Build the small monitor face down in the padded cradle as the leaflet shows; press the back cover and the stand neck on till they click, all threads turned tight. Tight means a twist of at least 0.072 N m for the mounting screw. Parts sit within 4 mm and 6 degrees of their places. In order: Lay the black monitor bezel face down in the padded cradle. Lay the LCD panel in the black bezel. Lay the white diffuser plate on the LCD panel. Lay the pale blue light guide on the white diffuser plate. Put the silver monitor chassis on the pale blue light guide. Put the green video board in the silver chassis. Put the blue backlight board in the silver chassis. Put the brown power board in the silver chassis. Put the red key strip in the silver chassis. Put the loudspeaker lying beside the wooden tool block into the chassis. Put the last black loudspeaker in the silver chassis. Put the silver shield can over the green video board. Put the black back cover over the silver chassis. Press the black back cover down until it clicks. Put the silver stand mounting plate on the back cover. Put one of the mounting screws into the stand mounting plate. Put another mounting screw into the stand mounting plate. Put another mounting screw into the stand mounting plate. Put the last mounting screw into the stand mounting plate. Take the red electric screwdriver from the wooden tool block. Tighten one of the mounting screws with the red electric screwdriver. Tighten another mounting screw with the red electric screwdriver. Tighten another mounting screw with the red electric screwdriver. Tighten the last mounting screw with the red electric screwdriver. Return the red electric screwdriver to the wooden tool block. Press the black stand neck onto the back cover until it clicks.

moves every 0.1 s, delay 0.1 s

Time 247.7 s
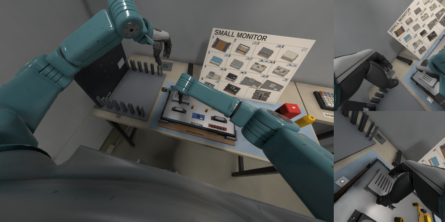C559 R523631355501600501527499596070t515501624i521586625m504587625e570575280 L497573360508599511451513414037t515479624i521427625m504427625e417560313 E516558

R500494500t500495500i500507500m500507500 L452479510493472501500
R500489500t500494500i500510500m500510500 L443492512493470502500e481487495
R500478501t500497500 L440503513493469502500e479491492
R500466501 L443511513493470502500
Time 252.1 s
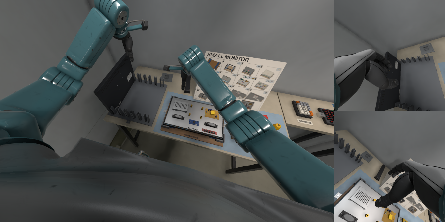C559 R526610363501600501527499596086t515496624i521597625m504597625e560579280 L459583376502600495534494406038t515480624i521427625m504427625e419569312 E516558

B499527467
L497501501 B499528467
B499518479
hold
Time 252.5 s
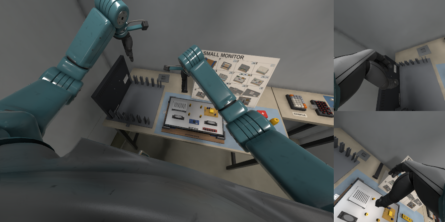C559 R526610363501600501526499596086t515496624i521597625m504597625e561579280 L459584376502600495534494406038t515480624i521427625m504427625e420569312 E516558

R504500499
hold
hold
hold
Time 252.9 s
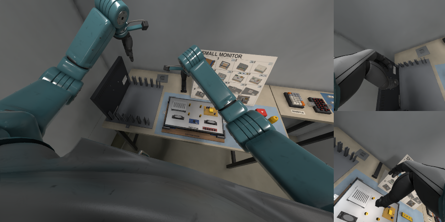C559 R526610363500600501527499596086t515496624i521597625m504597625e559579280 L459583376502600495534494406038t515480624i521427625m504427625e419569313 E516558

hold
hold
L495503501499496499500
L486508503499491498500
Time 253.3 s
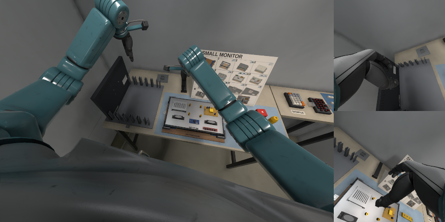C559 R526610363501600501527499596086t515496624i521597625m504597625e560579280 L459583376502600495534494406038t515480624i521427625m504427625e419569312 E516558

L473515506498483497500
L462520508496476496500
L453525509495470495500
L447529510495466494500
